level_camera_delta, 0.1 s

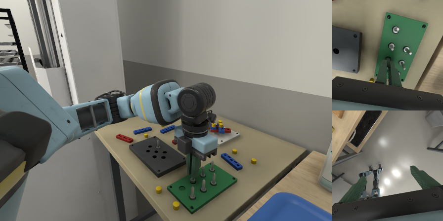R 102 92 -374, 0 100 0, 1 0 -100, 110. L 68 341 416, -1 100 0, 59 0 -81, 6. Base. Camera 388, -1 36 93, 100 2 0

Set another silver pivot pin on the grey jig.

R500500500 L498475504500500500494
